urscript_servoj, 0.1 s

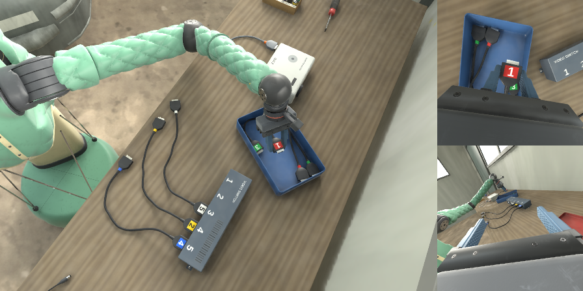R joints 51 34 -29 114 -63 58 -27, 687 -34 248, -7 100 -7, 99 6 -12, 110. L joints -39 73 64 102 -97 91 -5, 547 834 117, 42 -2 -91, -4 -100 0, 39. Torso joints 458. Camera 821 482 1014, -36 19 -92, 43 90 2
servoj([0.8824, 0.5985, -0.5116, 1.9971, -1.1033, 1.0194, -0.4749]) # right
rq_move(0) # right
servoj([-0.6819, 1.2757, 1.1227, 1.7831, -1.6851, 1.5805, -0.0912]) # left
rq_move(165) # left
set_torso([0.458])

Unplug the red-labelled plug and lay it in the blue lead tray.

servoj([-0.6939, 1.2807, 1.0724, 1.7776, -1.7445, 1.5219, 0.0106]) # left
rq_move(188) # left
